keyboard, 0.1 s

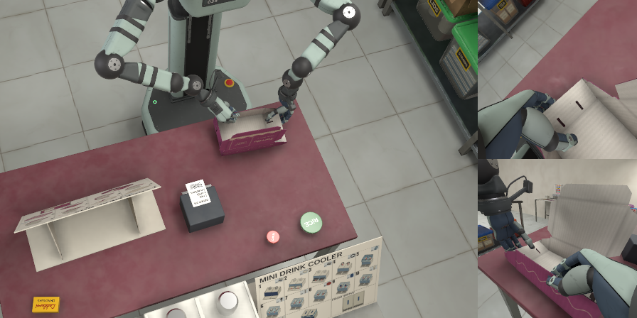R 183 1810 1058, 59 74 32, 45 2 -89, 0, tips 14 36 104, 17 45 105, 3 42 104, -10 39 102. L 321 1834 1048, -61 70 -36, -69 -70 -18, 49, tips 12 -9 105, 18 -71 105, 3 -70 105, -11 -70 102. Base. Camera 1876, 10 90 44, 99 -11 0

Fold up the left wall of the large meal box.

R> a1 f4 w1 k1 l1 ring 0 1 1 L> a9 r6 s4 k1 l1 x1
